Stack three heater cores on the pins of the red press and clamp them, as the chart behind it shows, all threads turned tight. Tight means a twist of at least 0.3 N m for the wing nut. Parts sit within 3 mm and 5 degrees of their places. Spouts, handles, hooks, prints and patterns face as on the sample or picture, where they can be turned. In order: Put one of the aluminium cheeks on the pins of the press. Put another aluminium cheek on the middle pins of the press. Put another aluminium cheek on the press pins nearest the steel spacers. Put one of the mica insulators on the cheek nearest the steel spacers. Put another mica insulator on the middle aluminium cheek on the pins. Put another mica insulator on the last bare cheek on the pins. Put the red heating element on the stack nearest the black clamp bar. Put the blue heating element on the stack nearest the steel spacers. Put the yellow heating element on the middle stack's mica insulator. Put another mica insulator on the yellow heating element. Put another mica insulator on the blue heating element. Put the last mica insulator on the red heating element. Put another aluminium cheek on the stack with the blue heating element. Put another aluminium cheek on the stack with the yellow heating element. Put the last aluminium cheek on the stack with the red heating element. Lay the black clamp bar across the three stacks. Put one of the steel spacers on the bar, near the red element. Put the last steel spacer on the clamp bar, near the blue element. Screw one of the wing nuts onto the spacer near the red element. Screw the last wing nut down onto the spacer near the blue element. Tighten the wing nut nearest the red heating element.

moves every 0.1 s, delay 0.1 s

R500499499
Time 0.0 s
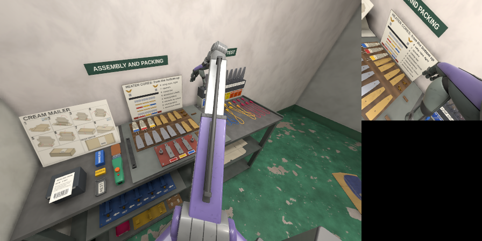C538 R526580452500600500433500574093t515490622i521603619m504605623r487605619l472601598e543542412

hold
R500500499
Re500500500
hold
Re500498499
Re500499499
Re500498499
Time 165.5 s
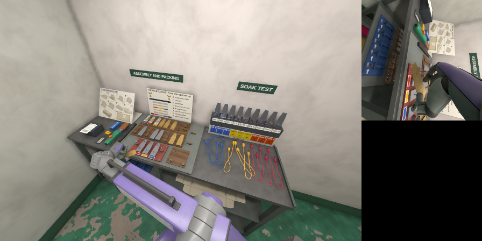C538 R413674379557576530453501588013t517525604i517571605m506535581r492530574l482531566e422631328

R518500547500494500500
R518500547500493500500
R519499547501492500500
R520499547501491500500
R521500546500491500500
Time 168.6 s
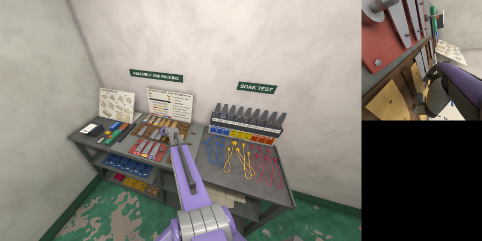C538 R471691441524576561406503533013t517525604i517571605m506535581r492530574l482531566e492645380

R501506500
R500507499
R500506499
R500505499500499501500
R501503499
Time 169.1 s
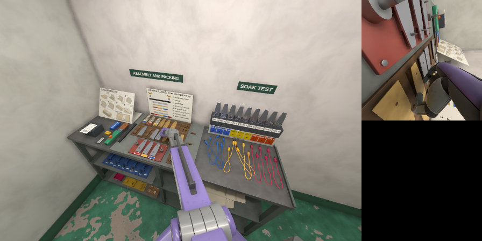C538 R472694441524576561406503533013t517525604i517571605m506535581r492530574l482531566e492647380

hold
hold
hold
Ri500499500
R500500500t501500500i500499500r500500501l501500500
Rt500499500i500501500r500500499l500500499
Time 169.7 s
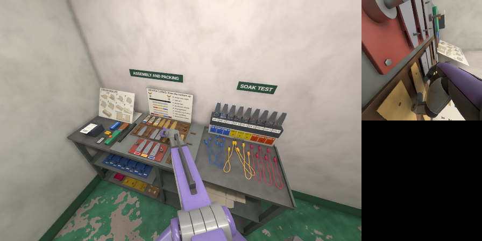C538 R472695441523576561405502532013t518525604i517572605m506535581r492530574l482531566e492648380

Rr500500499l499500500
Rt499497501i500503500m500500501r500500501l500500502
Rt499497501m500501503r500501503l500501502
Rm500501504l500501502
Rm500501504r499501502l500501502
Rt500499500r499500502l500501503
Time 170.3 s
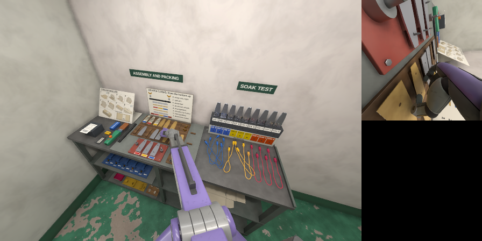C538 R472695441523576561405502532018t517522605i517574605m506536585r492531576l482532568e492648380

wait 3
R500497499
R500495499
R501490499499501500500
R501486500498503502500
R501482500494507505500
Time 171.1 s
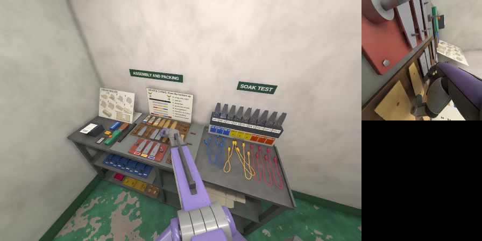C538 R472693441523576561405503532019t517521605i517575605m506536586r491531578l481532570e492646380

R500481500491511508500
R500482500489514509500
R500483500489515510500
R501484500488515510500
R501485500488514510500
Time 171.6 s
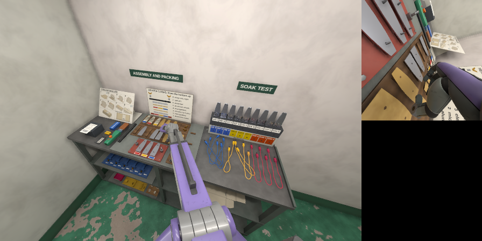C538 R472685440522588543414496551019t517521605i517575605m506536586r491531578l481532570e491636383

R501486500488514509500
R501486500489514509500
R501487500489515510500
R501487500489515510500
R501487500489514510500
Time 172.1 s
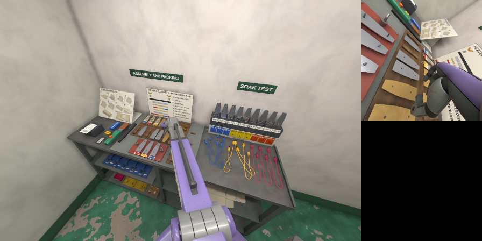C538 R472679440515596523428495569019t517521605i517575605m506536586r491531578l481532570e492630387

R501488500489514509500
R501489500490513509500
R501491500491511507500
R500494500494507505500
R500496500496504503500
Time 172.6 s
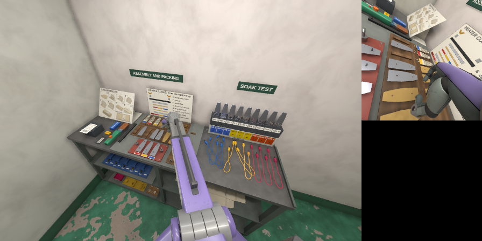C538 R471674439503600504446498584019t517521605i517575605m506536586r491531578l481532570e493624391

hold
hold
hold
Rt500499501i500501502m500501501
Rt501496506i500508509m499506512
Rt502485513i502518513m498521527
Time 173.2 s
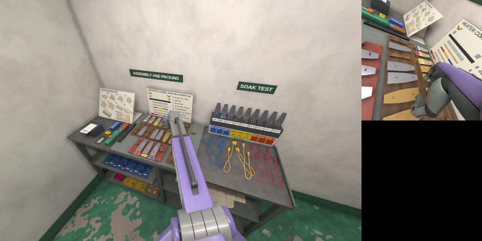C538 R471674439500600500449500586021t517521606i517576607m506536587r491531578l481532570e493623392

Rt500476515i504523511m499550534
Rt497475510i505519505m501559524
Rt499485503i505510500m502542509
Rt500492500i503504499m501523499
Rt500497500
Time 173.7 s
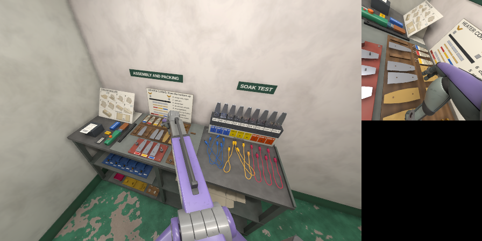C538 R471674439500600500449500586093t517492622i523603619m506601624r491531578l481532570e493623392

Rt498498500
R500499499500507500500t498505500i500497501m500496500
R500499499500519500500t499509500i500494502m500492500
R500499499500533500500t500511500i500491502m500489500
R501499500500545500500t500511500i500490502m500489500
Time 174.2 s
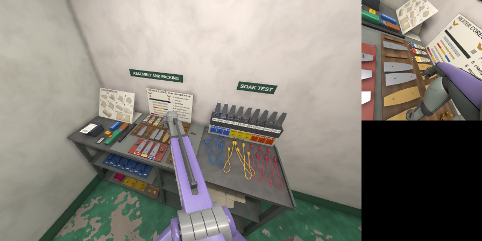C538 R471674439500600500469500595083t515499622i523597621m506597623r491531578l481532570e489623389

R500499500500553500500t500511500i500491502m500489500
R500499500501556500500t500511500i500492501m500489500
R500499500501556499500t500509500i500491501m500489500
R500499500500557499500t500506500i500494500m500495500
R500499500500557499500t500505500i500495500m500495500
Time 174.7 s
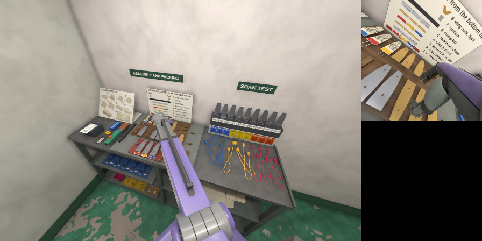C538 R471674439499600500547501588055t515513622i523584623m506581623r491531578l481532570e473623388

R500499500500556499500t500504500i500496500
R500499500500556499500t500499500i500496500
R500499500499556499500t499500500
R500499500499552499500t500498500i501500500
R500499500498544499500t500506499i500497500m500496499r500500498l501500499
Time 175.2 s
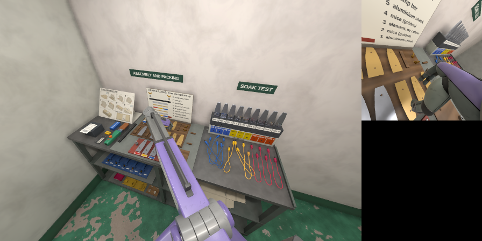C538 R471674439500600501600500507048t515515622i524579623m506577623r491531578l481532570e454623409

R501503501498532500500t500501500i500499500m501500500r500500499l501500501
R501510503498520500500t500504499i500497500m500499500l501500500
R502518505499512499500t500499500i500501500m500502500l500500501
R501526508499510498500i500501500l500500501
R501527508499509498500
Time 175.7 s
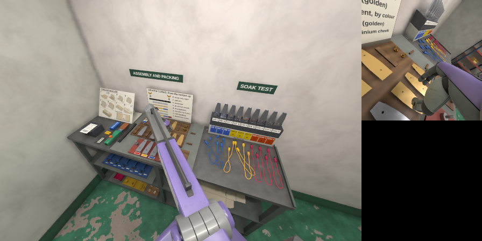C538 R472680441502600500596498472044t515518622i524577623m506577622r491531578l482532570e453629422

R501524507499507499500
R501517503500504500500
R501510501
R501506500
R501505499
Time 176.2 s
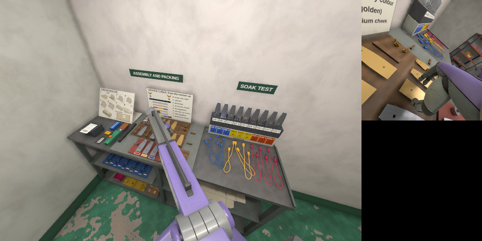C538 R472688443503600499594497465045t515518622i524578623m506577622r491531578l482532570e452636426

R501504499
R500502499
hold
hold
hold
R501505500
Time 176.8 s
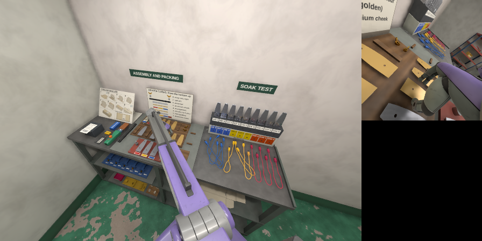C538 R472690443502600499594497465045t515518622i524578623m506577622r491531578l482532570e452638426

R501510500
R501512500
R501509500
R501505500
hold
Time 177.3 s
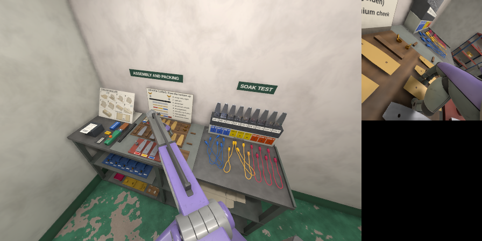C538 R472694443503600499594497465045t515518622i524578623m506577622r491531578l482532570e452641426

Rt500501500i500498500m500499500
Ri500499500m500501500
Rt500503500i500499500m500499500r500500498l501500499
Ri500499500r500499497l501500498
Rr500499496l501500498
Rl501500498
Rt500503500i500499500
Rm500499500r500500498
Rl501500500
Ri500499500
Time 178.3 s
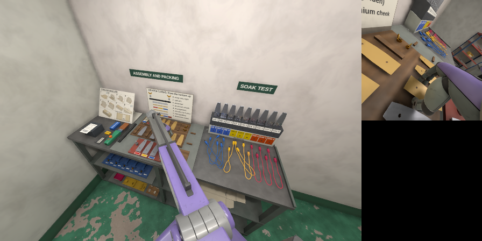C538 R472694443502600499594498465041t515520622i524575623m506576622r491530574l482532567e453641427

Rm500499500
Rt500503500
Ri500499500
hold
Rm500499500
hold
R501498499i500498500
R501494499
R501488499t500503500m500499500
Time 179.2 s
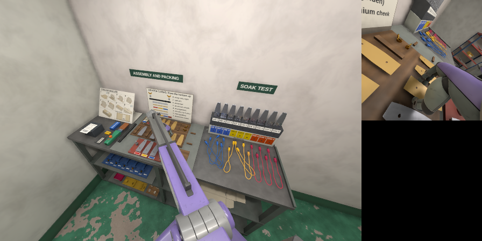C538 R472694443502600499594498465040t515520622i524574623m506575623r491531574l482532566e453641427

R500483499500499500500m500498500
R500484499500497500500
R500487499500494500500m500499500
R500492498500490500500t500502499r500499500l500500501
R499496497500487500500r500500501l500500502
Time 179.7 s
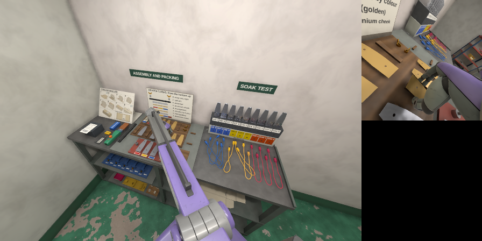C538 R472688443502600499595498470038t515521622i524575623m506574623r491530574l482532566e452636425

R498498497500484500500t500501500i500499500
R498499497500481500500m500501500
R498499497500480501500
R499499496500479501500
R499499496500479501500l501501501
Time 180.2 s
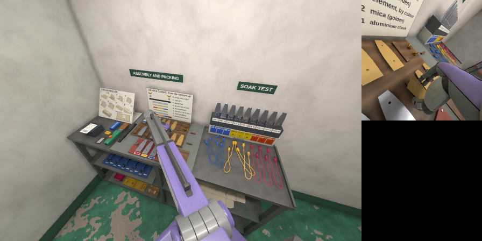C538 R471687442502600499600498503039t515521622i524575623m506575623r491531576l482531568e452635415

R499498496500479500500
R498498497500479500500
R498499497500479500500r500500501l500500501
R498499497500479501500
R498499496500479501500
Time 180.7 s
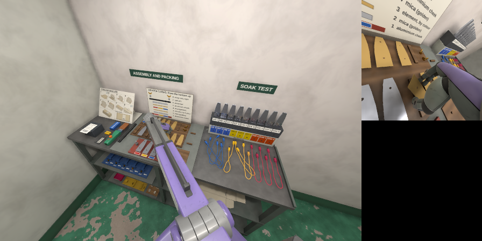C538 R470687441502600499594498534039t515521622i524575623m506575623r492531577l482532568e454635406

R499499496500479501500r500500499
R499499496500479500500
R499499497500479501500
R498499497501479501500
R499499497501479501500t500502499
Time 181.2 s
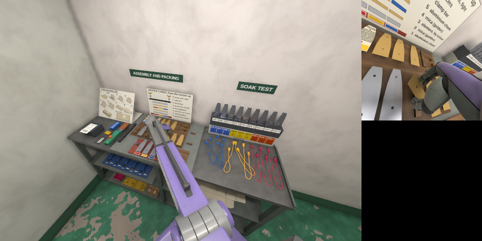C538 R468687439501600499576500565040t515520623i524575623m506575623r492531576l482532569e459634397

R499498496500479500500m500499500
R499498496500479501500t500499500r500501501l500501502
R498498497500479501500t500499500
R498499497500479501500r500500501
R498499497501479501500m500501500
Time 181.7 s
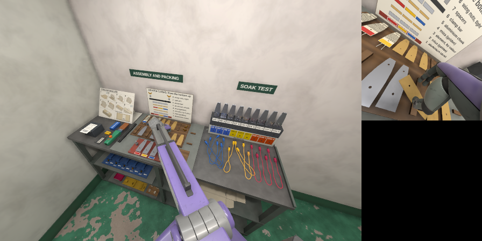C538 R467687438501600500549500587038t515521622i524574623m506574623r492532578l482532570e466634389

R499499496501479501500
R499499497500479501500
R499499497500479500500
R498499497500479500500
R499499496501479501500
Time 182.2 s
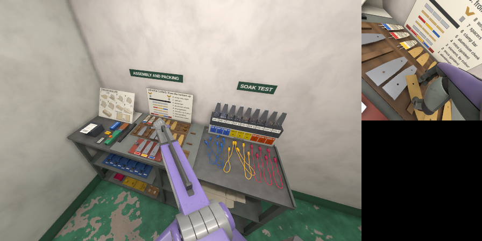C538 R466687437500600500511500599038t515521622i524574623m506575623r492531578l482533570e475634385

R499498497500479501500
R498498497500479501500
R498499497500479501500
R498499497501479501500
R499499497501479501500
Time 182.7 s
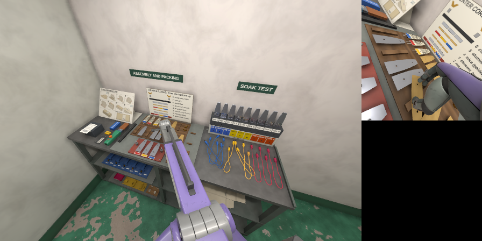C538 R465686435499600500480500598038t515521622i524574623m506575623r492531578l482533570e481633385

R499499497500479500500
R498499496500479500500
R498499497500479500500
R498499497500479501500
R498499497500478501500
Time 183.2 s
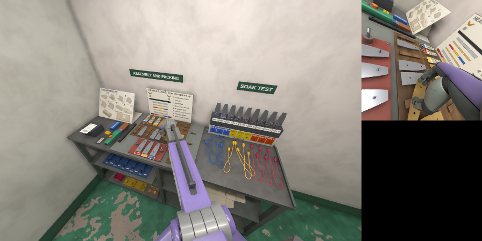C538 R464686434499600500448499585038t515521622i524574623m506575623r492531578l482533570e487634387

R499498497501478501500
R499498497501479500500
R498499497500479500500
R498499497500479500500
R499499497500480501500
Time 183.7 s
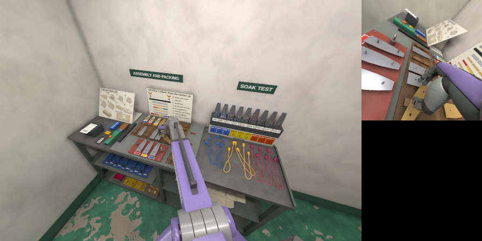C538 R463686433498600501421498561038t515521622i524574623m506575623r492531578l482533570e492634393

R499499497500482501500
R499500498500484500500
R499499498500487500500
R499499498500490500500
R500499498500493500500
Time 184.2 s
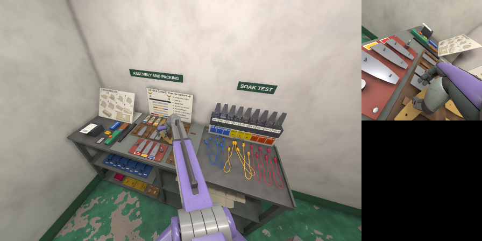C538 R462686432498600501407498536038t515521622i524574623m506575623r492531578l482533570e494634400

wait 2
R500499500
hold
R500498500
R503492501
R505484503
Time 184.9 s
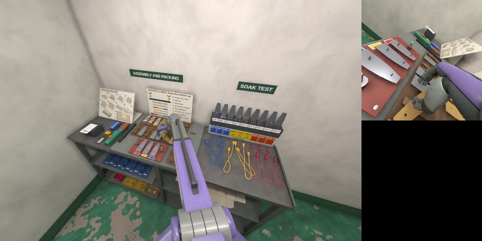C538 R462686432498600501406498533038t515521622i524574623m506575623r492531578l482533570e494634401

R507479504
R506479504
R504487502
R502494501
hold
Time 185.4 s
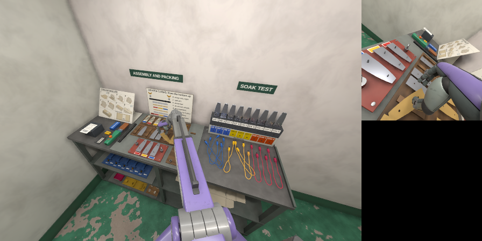C538 R464678433498600501406498533038t515521622i524574623m506575623r492531578l482533570e496627402

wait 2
Rt500499501i500502500m500499500
Rt500493502i499509500m499491497
Rt500486502i497517499m499479488
Rt500478500i494522497m500468473
R500499499t500478499m501475473
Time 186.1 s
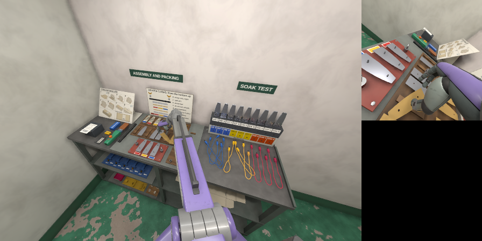C538 R464678433498600501406498533047t515511624i522587623m505559615r492531578l482533570e496627402

Ri495513496m501486482
Rm501494492
Rt500496499m500497493
Rm500498495
Rt500502499i500496501
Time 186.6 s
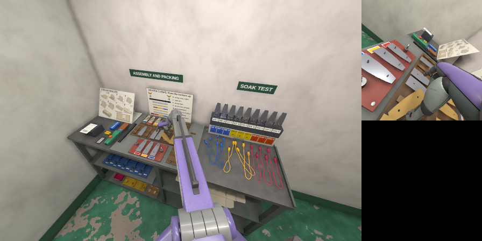C538 R464678433498600501406498533064t515492623i516603619m506537590r492531578l482533570e496627402

R500499500500502498500t500506500i500493502
R501499500500505498500t500509500i499491503
R501500500500510498500t500510500i499492502
R502500500501515499500t500509497i499492499
R501500500502519499500t500511489i500491492
